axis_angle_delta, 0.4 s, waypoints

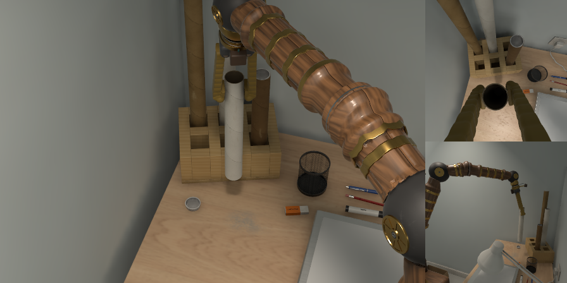R 715 604 432, 29 11 -95, 35 -94 0, 43. Camera -388 289 1521, 64 21 -74, 30 -95 -2

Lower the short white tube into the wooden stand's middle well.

position: 13.7 5.2 -2.0; rotation: 0.33 -0.94 -0.02 0.4; gripper: 3.7
